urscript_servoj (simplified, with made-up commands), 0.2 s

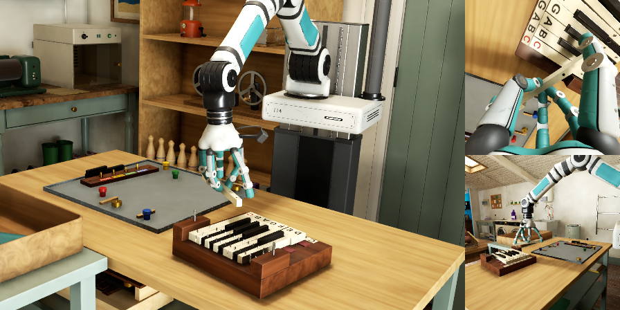R joints -1 45 81 7 55 37, 682 36 934, -2 9 -100, 77 -63 -7, 8, tips 0 -12 146, 89 -29 145, 6 10 146, -7 10 146, -89 -29 145. Torso joints 703. Base. Camera 1815 628 1358, -86 -43 -26, -46 89 5
servoj([-0.0187, 0.7821, 1.4220, 0.1138, 0.9571, 0.6418])
rq_move(242)
set_thumb([0.000, -0.012, 0.146])
set_index([0.089, -0.029, 0.145])
set_middle([0.006, 0.010, 0.146])
set_ring([-0.007, 0.010, 0.146])
set_little([-0.089, -0.029, 0.145])
set_torso([0.703])
set_base([0.000, 0.000, 0.0000])

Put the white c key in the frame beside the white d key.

servoj([-0.0942, 0.8345, 1.3330, 0.1056, 0.9555, 1.0026])
rq_move(235)
set_thumb([0.000, 0.016, 0.125])
set_middle([-0.005, -0.013, 0.128])
set_ring([0.004, -0.013, 0.128])
set_base([0.000, 0.000, 0.0001])
